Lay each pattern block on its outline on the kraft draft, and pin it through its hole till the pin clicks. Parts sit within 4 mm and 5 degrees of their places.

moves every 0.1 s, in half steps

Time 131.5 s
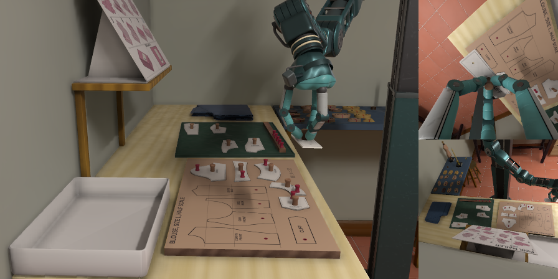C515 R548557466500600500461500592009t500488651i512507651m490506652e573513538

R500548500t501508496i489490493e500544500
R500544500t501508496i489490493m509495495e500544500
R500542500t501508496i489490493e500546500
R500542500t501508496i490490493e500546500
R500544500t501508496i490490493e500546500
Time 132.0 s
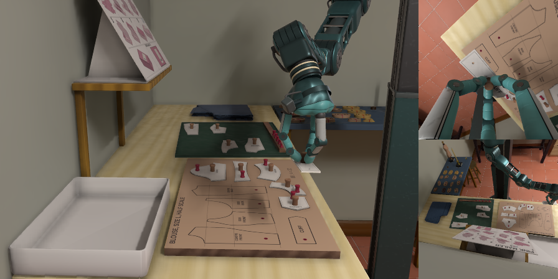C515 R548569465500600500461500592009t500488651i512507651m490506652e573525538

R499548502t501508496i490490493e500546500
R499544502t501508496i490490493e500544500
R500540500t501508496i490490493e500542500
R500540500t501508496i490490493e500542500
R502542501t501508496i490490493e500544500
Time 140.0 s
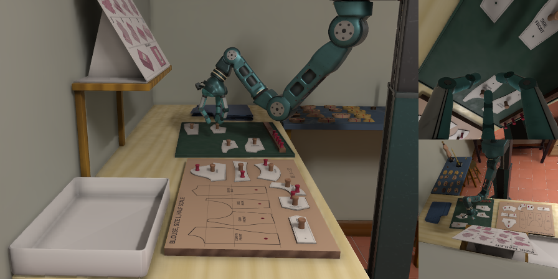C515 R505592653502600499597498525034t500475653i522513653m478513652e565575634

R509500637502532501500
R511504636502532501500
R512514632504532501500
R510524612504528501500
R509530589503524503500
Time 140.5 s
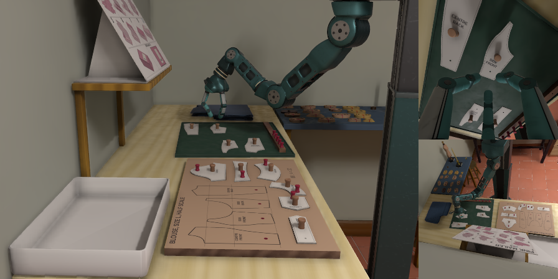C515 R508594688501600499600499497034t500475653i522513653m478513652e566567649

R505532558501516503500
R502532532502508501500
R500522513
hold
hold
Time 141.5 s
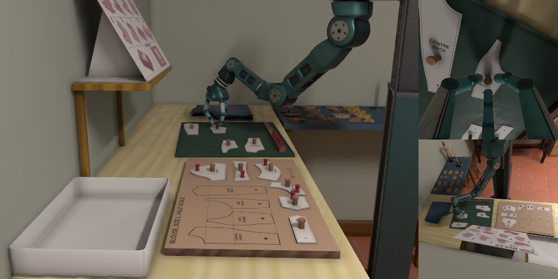C515 R508605699501600500599499487026t500480653i518510653m481511652e568567650

R500518500t500505500i495497500m504498500
R500510500t500505500i495497500m504498500
R500506500t500506500i495497500m504498500
Rt500505500i495497500m504498500
Rm504498500
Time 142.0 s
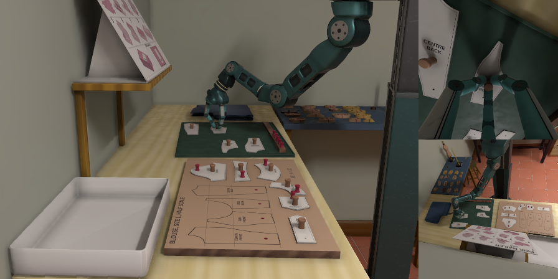C515 R508608699501600500599499487012t500487653i512507653m486508653e568568650

Ri498499499m501499499
Rt500505497i494496496m505497497
R500496500t500509495i489494493m510494494
R500480500t500510494i487493492m512493493
R499458497t500509495
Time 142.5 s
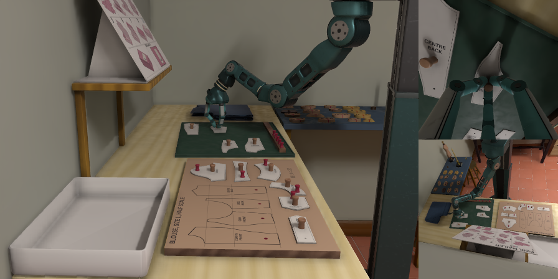C515 R508606699501600500599499487008t500490652i510506652m487507652e568567650

R496438480500496500500
R491428455500490500500
R484444413499482497500
R478468379499474497500
R476488358497470495500
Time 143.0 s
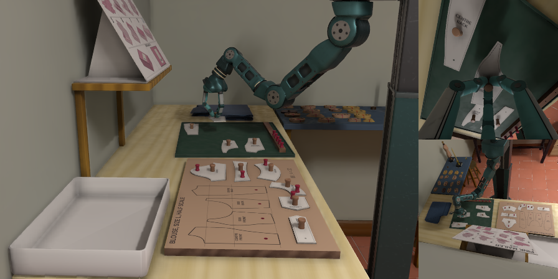C515 R505593683501600500600499499008t500490652i510506652m487507652e565568645

R477496354497470495500
R479500355497470497500
R484502354497470497500
R486500355497470497500
R488500353497470497500
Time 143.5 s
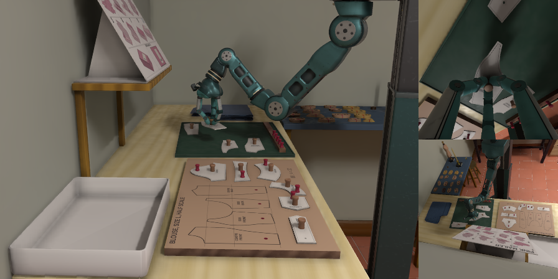C515 R501592646504600500597496525008t500490652i510506652m487507652e562575628

R492500355497470497500
R496500354497470497500
R496498354498470499500
R498500355498470499500
R500500355498472499500
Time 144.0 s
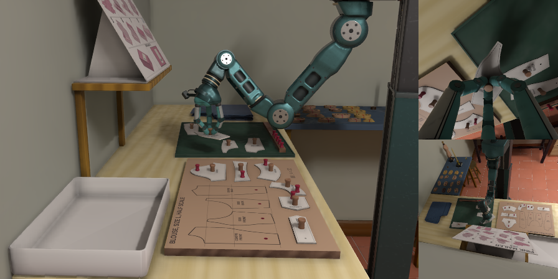C515 R499592612505600500588495548008t500490652i510506652m487507652e560578611

R502500356498472499500
R503498354498472499500
R504498356498472499500
R506500355498472499500
R508500356498472499500
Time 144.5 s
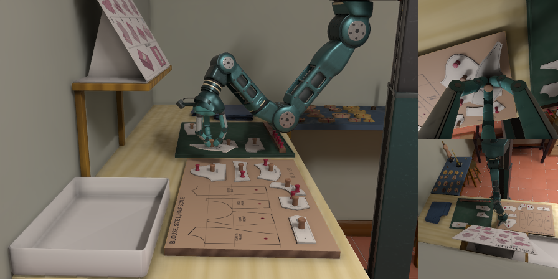C515 R500592571506600501571494570008t500490652i510506652m487507652e559576593

R509500354498472499500
R511500354498472499500
R515500356497472501500
R518500357497472501500
R522500358497472501500
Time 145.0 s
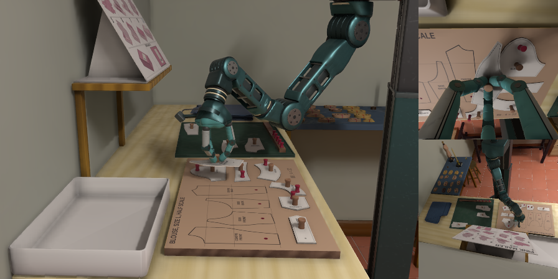C515 R504592534506600503551494586008t500490652i510506652m487507652e558569575

R525500357497474503500
R529500358496474505500
R532502359496474505500
R535506364494474504500
R535508371494476504500
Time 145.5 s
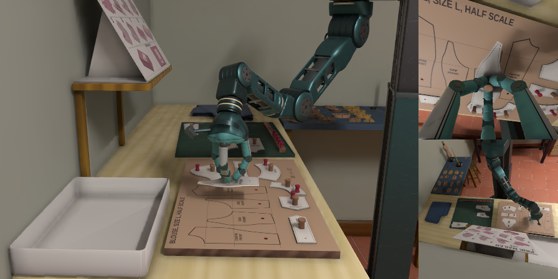C515 R512593497503600502530497595008t500490652i510506652m487507652e560558556

R530514392496480505500
R525518416496484505500t500508496i488494493
R515522448497490503500i488494493m512493493
R507518471i488494493
R501512490497498501500i488495493
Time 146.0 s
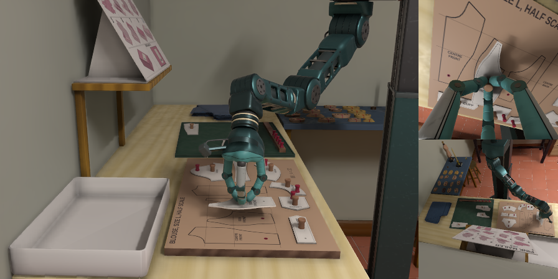C515 R517597478500600501518499598008t500490652i510506652m487507651e562548546

Ri488495493m512493494
Ri488495493
Ri488495493
R500502500i488495493
R498514499500502500500i488495493
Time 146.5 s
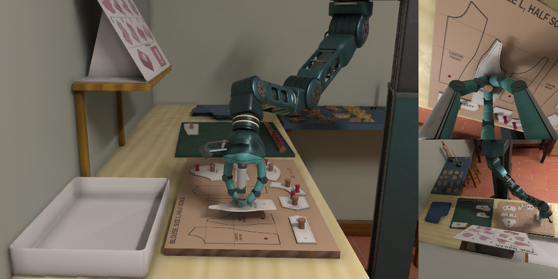C515 R518598477500600500518500598008t500490652i510506652m487507652e562548546

R496528499500504500500i488495493
R496534499500504500500i488495493
R498530499i488495493
R500520500i488495493
R500512500i488495493
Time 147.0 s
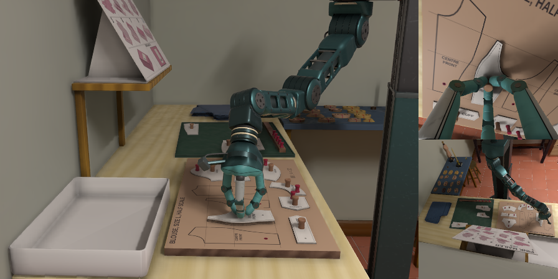C515 R517605477500600500520500598008t500490652i510506652m487507652e562548546

Ri488495493
R500502500i488495493
Ri488495493
Ri488495494m512493493
Rt500506497i491496495m509495495
Rt500502499i497499498m503498498
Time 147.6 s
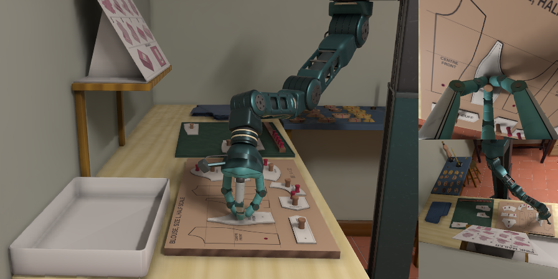C515 R517606477500600500520500598008t500489652i510506652m487507652e562548546

Rt500499500i501500500m499500500
Rt500499500m499501500
Rt500498500i501501500m499501500
Rt500498500i502501500m498501500
Rt500493500i506503500m495503500
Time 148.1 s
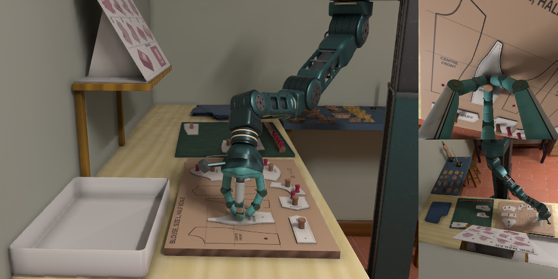C515 R517606477500600500520500598014t500486652i512507652m485509652e562549546

Rt500488500i510506500m490505500
Rm493504500
Rt500493500m496502500
hold
hold
R500496500
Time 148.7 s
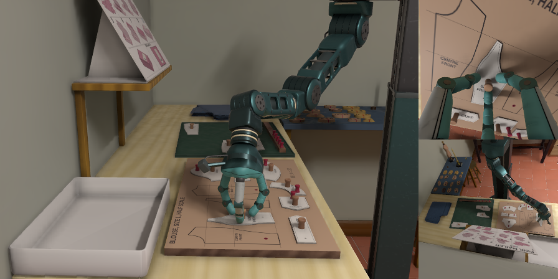C515 R517606477500600500520500598035t500475652i522513652m478513652e562549546

R500480500
R499460504500502500500
R491442520500504500500
R480438544501508498500
R460452578503516497500
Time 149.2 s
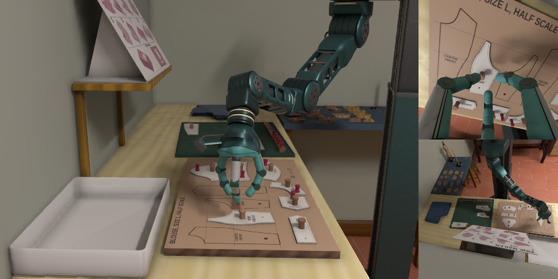C515 R514594483500600500524500597035t500474652i522513652m478513652e561550548

R447472607504522493500
R441490626504524493500
R442496628504524493500
R446500630504526495500
R450500629504526495500
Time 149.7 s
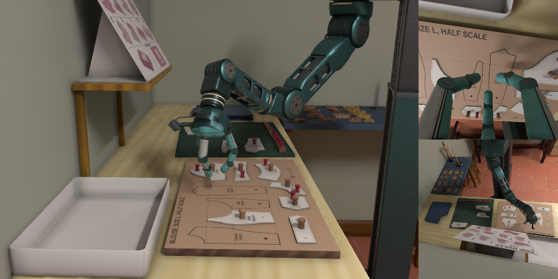C515 R500592515506600502544496589035t500474652i522513652m478513652e554559563

R454500632503526497500
R457500633503526497500
R461500635503528497500
R465500636503528497500
R469498637504526499500
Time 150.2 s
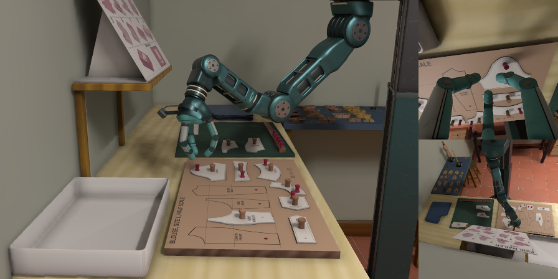C515 R490591549509600502564493576035t500474652i522513652m478513652e550565580

R471500638503526499500
R473500636502528501500
R475500637502528501500
R475500637502526501500
R477500638501526498500
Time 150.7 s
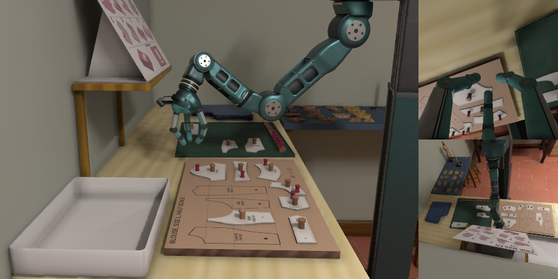C515 R483591585509600500581492559035t500474652i522513652m478513652e548567598

R479500638501528498500
R479498638500528500500
R479498638500526500500
R483500639502526501500
R485500640502528501500
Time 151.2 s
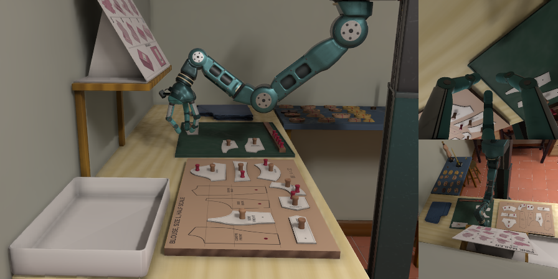C515 R478591620510600498592492537035t500474652i522513652m478513652e546564615

R487500639501528503500
R490500637501528503500
R493500639503528503500
R497500640503530503500
R504500640503530503500
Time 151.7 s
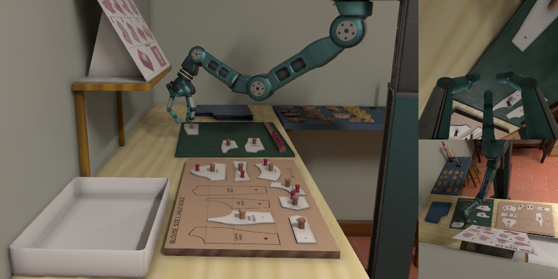C515 R476591656507600496599493512035t500474652i522513652m478513652e546557633

R508500639505530504500
R511502638506530506500
R514508635506530506500
R518516628504530506500
R517526606504526506500
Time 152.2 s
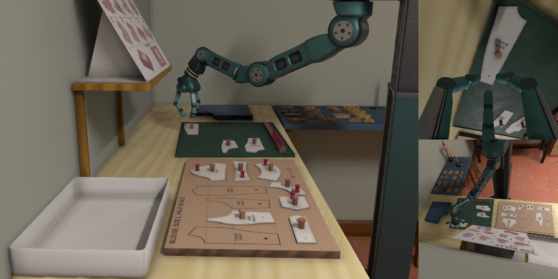C515 R480594690503600498599497485035t500474652i522513652m478513652e548547649

R512534580504520506500
R506534546503510505500
R503528524501504503500
R500518506502502501500
R499506502
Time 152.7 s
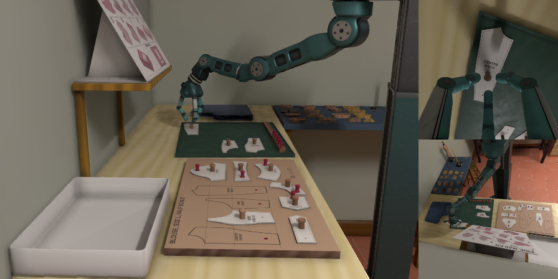C515 R481601700500600500598500478035t500474652i522513652m478513652e549543654

hold
hold
R500514500t500504500i496498500m503498500
R498528499
R498532499t500504500
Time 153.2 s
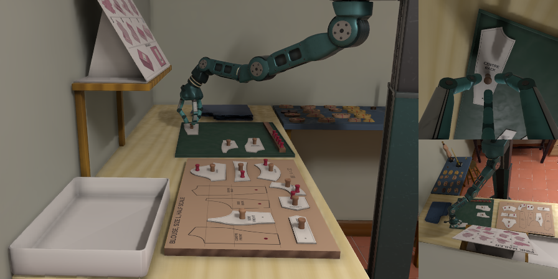C515 R481604700500600500598500478029t500478652i519511652m480512652e549543654

R498526499t500504500i496498500m503498500
R500518500t500504500i496498500m503498500
R500510500t500504500i496498500m503498500
Rt500504500i496498500m503498500
Rt500504500i496498500m503498500
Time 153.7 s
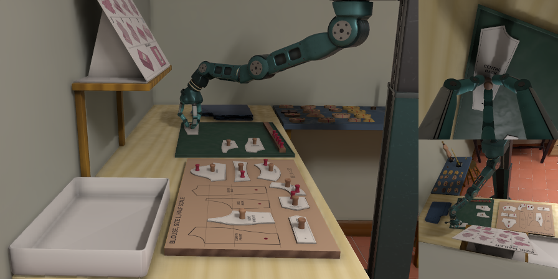C515 R481607700500600500598500478018t500484652i514508652m484509652e549542654

Rt500504500i496498500m503498500
Rt500504500i496498500m503498500
Rt500504500i496498500m504498500
R500498500t500501499i498499499m501499499
R500484500t500504498i494496496m506497497
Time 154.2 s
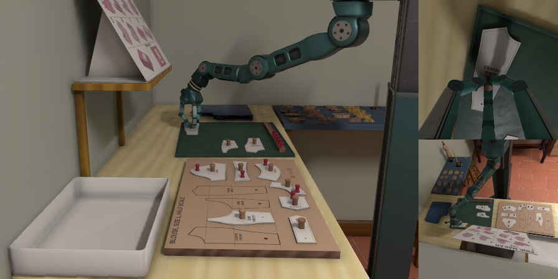C515 R481607700500600500598500478011t500487652i511506653m486508652e549542654

R499464497t500507496i490494493m510494494
R498442487500496500500t500508496i489494493m511493494
R496430465498490499500
R492442426497478497500
R489462389496470494500
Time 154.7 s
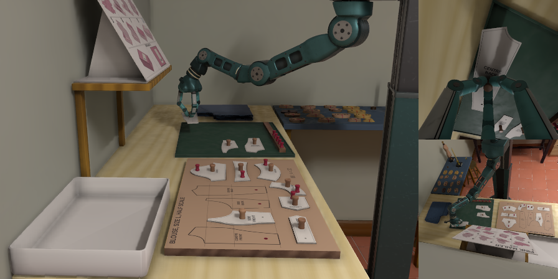C515 R480593689501600499599499488008t500488651i509505651m487507651e549547651

R490484367496464492500
R492492361496464494500
R498498361495464496500
R507500361497464497500
R513502361497464497500
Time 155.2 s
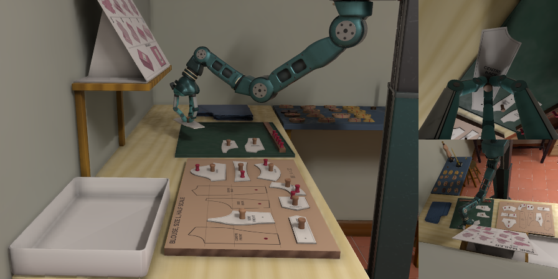C515 R479592658505600498598496517008t500489651i509505651m487507651e548559635

R515500362498466499500
R517500363498468499500
R521502362498468499500
R525502363500468500500
R527502364500468500500
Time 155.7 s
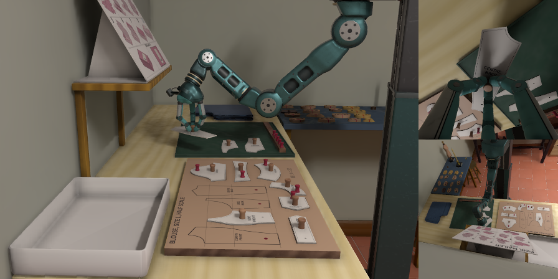C515 R484592622505600499589496545008t500489651i509505651m487507651e551569618

R526500366500470500500
R528500366498470499500
R528500366497468501500
R531502365497466501500
R531500365497468501500
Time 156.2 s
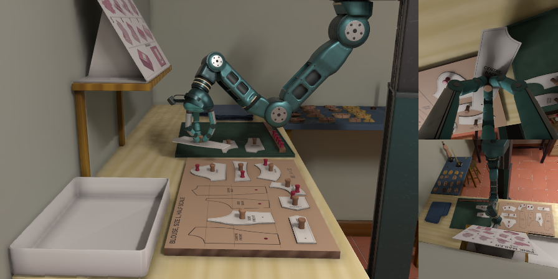C515 R492592584504600501571497570008t500489651i509505651m487507651e555574602

R532500366498468499500
R534500368497468501500i491495495m510493494
R538502369497468501500
R541502370497468501500
R544500369497468501500
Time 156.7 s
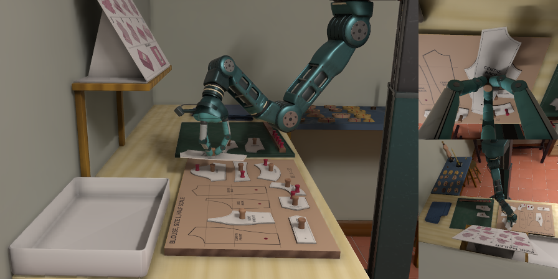C515 R501592554503600501551498586008t500488651i510506651m488507651e558574586

R545504372497470503500
R545508380499472504500
R539514399499476504500
R530516419497480501500
R521520446497486501500
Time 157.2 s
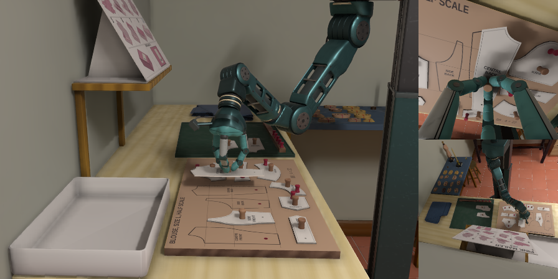C515 R512595524500600500528500596008t500488651i510505651m488507651e563572573

R512518468
R506514487500498500500
hold
hold
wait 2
R497514501498498499500
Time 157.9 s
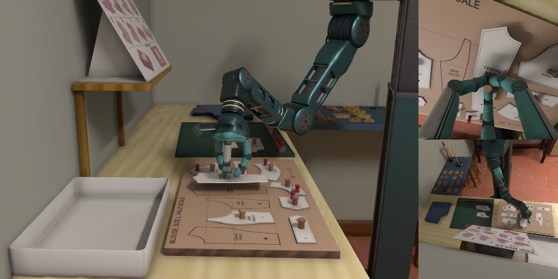C515 R513598521500600500526500597008t500489651i510505651m488507651e564572571

R497530501498496499500
R497536501
R498530499498498499500
R500520500
R500514500
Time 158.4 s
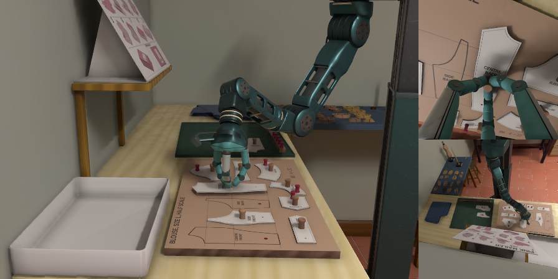C515 R512605521501600499524501597008t500489651i510505651m488507651e565574573

hold
hold
hold
Rt500504498i495498498m505496497
Rt500501500i499500500m501500500
Rt500499500i501500500m499500500
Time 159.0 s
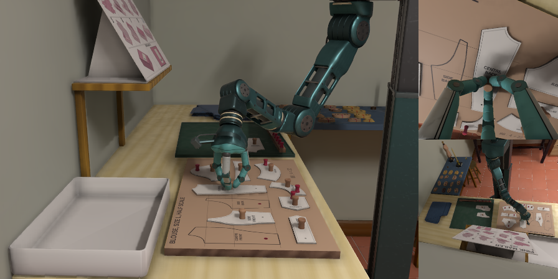C515 R512605521501600499524501597009t500488652i510506652m487508651e566575573

Rt500498500i501501500m499501500
Rt500498499i502501499m498501499
Rt500497500i502501500m498501500
Rt500494500i506503500m495503500
Rt500494501i506503501m496502501
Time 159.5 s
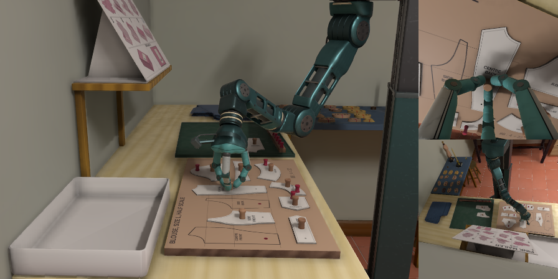C515 R512605521501600499524501597017t500484652i513508652m484509651e566575573

Rt500495501m498501501
Ri503502501
R500492500
R500478500
R500460500
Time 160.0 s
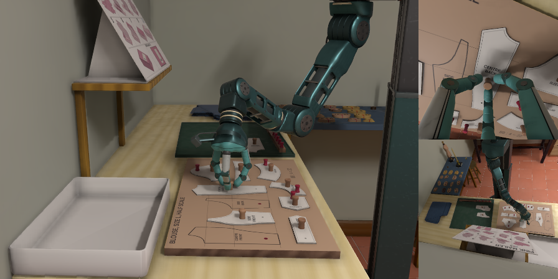C515 R512604521501600499524501597025t500479652i518510653m482510652e565574573

R500448500
R500450500502500501500
R500462500
R502478501502500501500
hold
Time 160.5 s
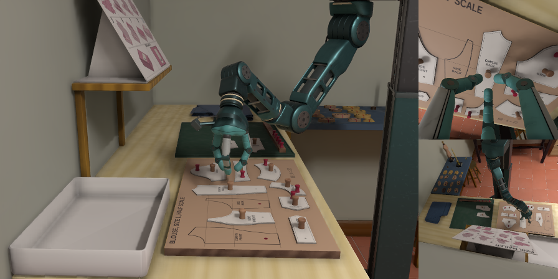C515 R512594521500600500524500597025t500479652i518510653m482510652e562571571

hold
hold
B500500498
B500500491
B500500482
B500500471
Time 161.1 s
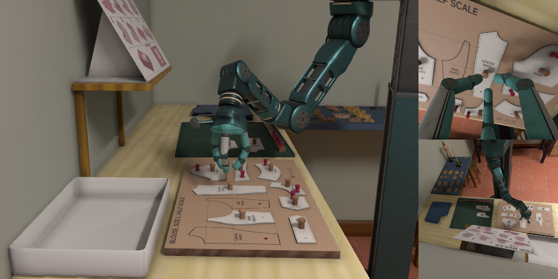C515 R511593524500600500526500596025t500479652i518510653m482510652e561571572

R499498504 B500500462
B500500453
B500500445
B500500438
R500500502 B500500431
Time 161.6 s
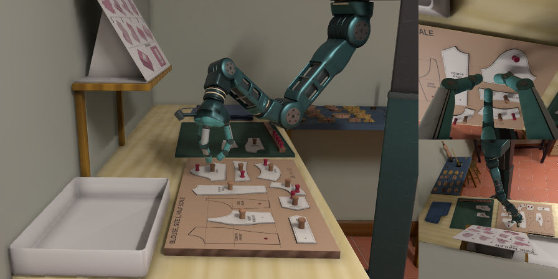C515 R499593545500600500542500591025t500479652i518510653m482510652e558571584

B500500426
B500500421
R500500500 B500500417
R500500500500502500500 B500500415
B500500414
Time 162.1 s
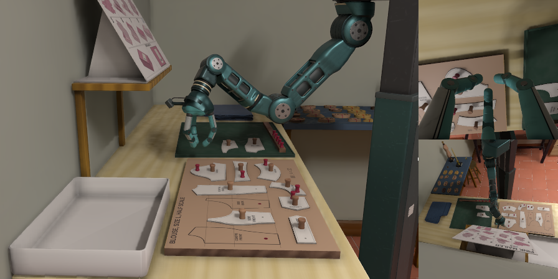C515 R490593584500600500566500575025t500479652i518510653m482510652e557571605

B500500414
B500500414
B500500417
B500500420
R500500500 B500500425
